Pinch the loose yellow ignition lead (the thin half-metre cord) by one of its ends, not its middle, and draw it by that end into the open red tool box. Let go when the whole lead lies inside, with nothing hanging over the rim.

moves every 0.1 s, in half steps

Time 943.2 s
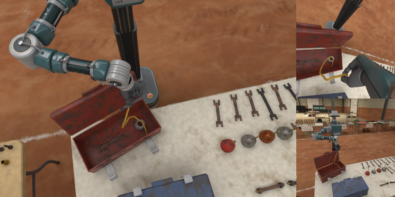C567 R477705330501584445526553581000t514539625i516556627m506545563r490543556l478542551e398647360

R457592450511532517500e513530499
R458588448511534517500e521532496
R461588451509534516500e530536494
R464590456509534518500e536534493
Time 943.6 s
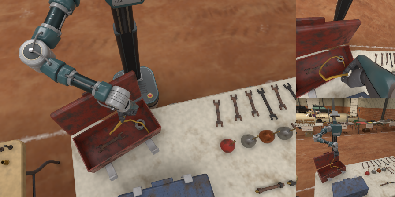C567 R467724319479586454539551577000t514539625i516556627m506545563r490543556l478542551e402653359

R471594463506534520500
R478596469506532522500
R472602476502524521500
R460600477496516518500
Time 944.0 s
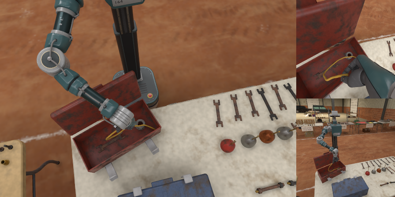C567 R462741313460584463546554571000t514539625i516556627m506545563r490543556l478542551e412662358

R439594479494506511500
R427584477491498506500e496532511
R420580473491492504500
R426582470489488504500
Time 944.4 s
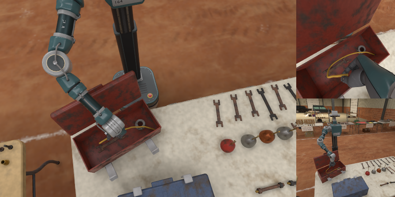C567 R445761307454579458542560568000t514539625i516556627m506545563r490543556l478542551e412669360

R440588473489484502500
R458588475490482500500
R479578481490484498500
R498566489492486498500
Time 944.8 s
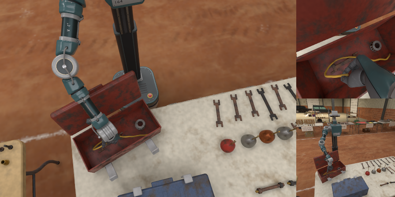C567 R438778301459575448535565568000t515539625i516556627m506545563r490543556l478542551e416679364

R511554496492488498500
R519546498494490499500
R523538499496492499500
R522530501496494499500
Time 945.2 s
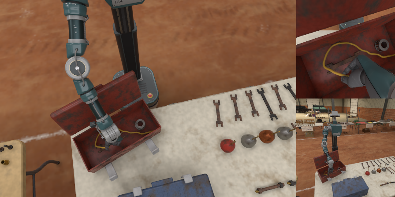C567 R441787299463574444531567568000t514538625i516556627m506545563r490543556l478542551e426686367

R514516503
R505504505
hold
hold
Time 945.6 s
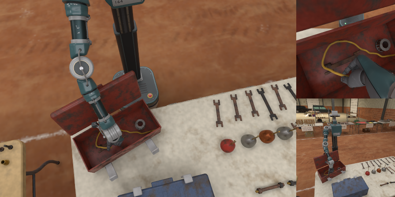C567 R442789299464574443530567567000t514538625i516555627m506545563r490543556l478542551e429688368

hold
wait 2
R504496503
hold
hold
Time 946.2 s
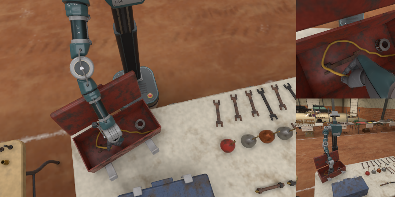C567 R442789299464574443530567567000t514538625i516555627m506545563r490543556l478542551e430688368

hold
R499496504t502513495
Rt502506497i501492497m500500502r500499502l500499501
Rt501492499i499508500m500500504r500498506l501499503
Rt501483499i499518499m500498508r500497507l501497506
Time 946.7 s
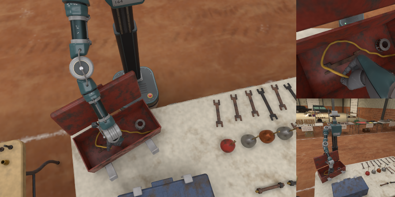C567 R442788299464574443530567567002t514534625i516557626m506545566r490541559l478541553e429688368

Rt501483500i499522500m500499508r500499507l501498507
Rt501485499i499514499
Rt501491499r500501503
Rm500500502r500500502l500500501
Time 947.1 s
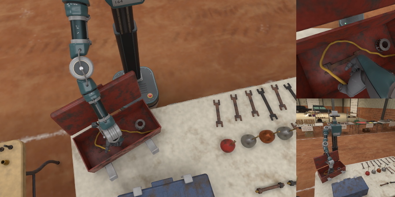C567 R442788299464574443530567567029t515515624i515575625m506544573r490540565l479539559e429688368

Rt501499499l500500501
Rt500502500i500499500
Rt500503500
Rt500504501
Rt500504500
Rt500504500
Rt500504500
Rt500504500
hold
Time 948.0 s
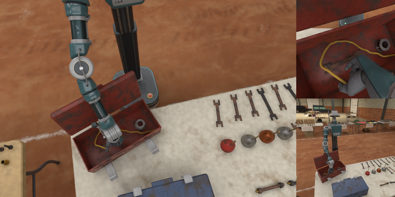C567 R442788299464574443530567567026t515518624i515574625m506543574r490540566l479539560e429688368

Rt500503500
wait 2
Rt498490500
Rt498492501
Rt497489500
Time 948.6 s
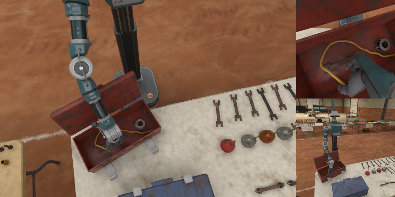C567 R442788299464574443530567567032t514512625i515574625m506543574r490540566l479539560e429688368

Rt498492500
Rt498493500
Rt499495500
Rt499495500
Rt499495500
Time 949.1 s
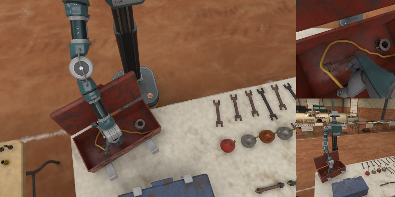C567 R442788299464574443530567567042t512502625i515574625m506543574r490540566l479539560e429688368

Rt499495500
Rt499495499
Rt499494499
Rt499494499
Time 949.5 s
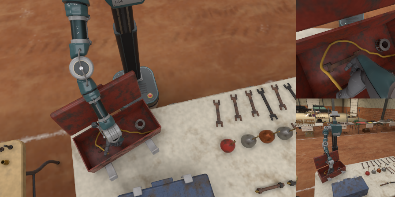C567 R442788299464574443530567567049t511495624i515574625m506543574r490540566l479539560e429688368

Rt499495499
Rt499494498
Rt499493498
Rt499495498
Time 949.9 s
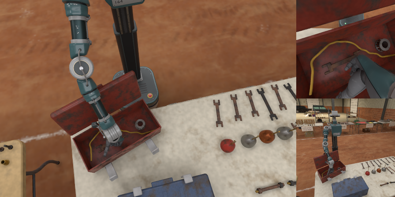C567 R442788299464574443530567567055t510489622i515574625m506543574r490540566l479539560e429688368

Rt499497499
R501496504t499496498
R501480504t499497499
R501460506t500497499
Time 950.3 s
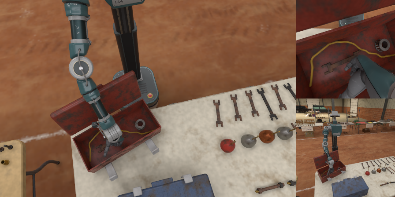C567 R442788299464574443530567568061t508482620i515574625m506543574r490540566l479539560e428687367

R501432506t500499500e435450476
R502414511t500499499e432438476
R508398512e435434478
R511394515t500499500e442438486
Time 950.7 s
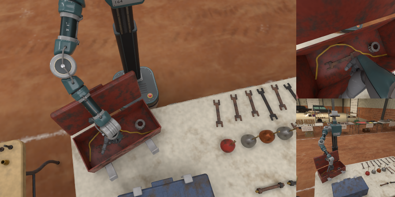C567 R443772301464573443530567567063t508481619i515574625m506543574r490540566l479539560e413675363

R517392516t500503501e454440486
R519392516e461442490
R523394519t500501500e469448494
R525394519500500500500e475450495
